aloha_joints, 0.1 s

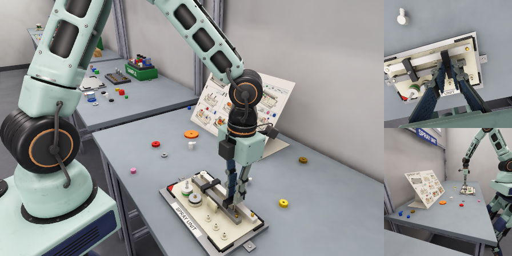R joints 1 27 -43 121 27 42 -46, 348 -241 80, -1 1 -100, -26 -97 0, 15. Torso joints 379. Base. Camera -78 -480 525, 66 59 -47, 66 -75 -1
[0.012, 0.478, -0.747, 2.115, 0.479, 0.737, -0.809, 0.11, 0.379, 0.000, 0.000, 0.000]

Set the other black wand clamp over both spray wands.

[0.015, 0.483, -0.744, 2.117, 0.484, 0.727, -0.813, 0.00, 0.380, 0.000, 0.000, 0.000]
